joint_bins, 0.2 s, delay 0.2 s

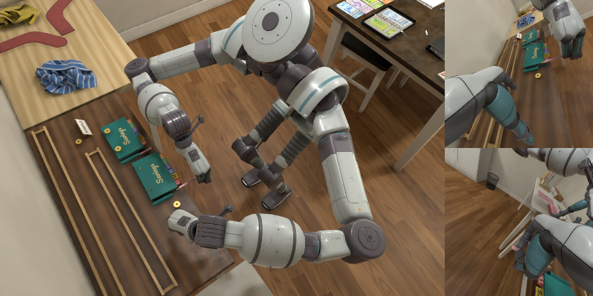R joints 102 35 -66 127 78 -71 1, 539 73 34, 0 0 -100, 10 100 0, 0, tips 24 46 133, 27 69 135, 9 55 81. L joints 109 62 -64 106 101 -69 -28, 717 247 88, 0 1 -100, -37 93 0, 83, tips 21 14 152, 21 -124 154, 9 -54 93. Torso joints 274. Camera 874 633 1218, -34 -43 -83, -80 60 1

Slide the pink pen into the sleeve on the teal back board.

129 128 126 128 128 129 128 0 128 128 128 128 128 128 128 128 128 128 128 128 128 128 128 128 177 128 128 128 128 128 128 128 128 128 128
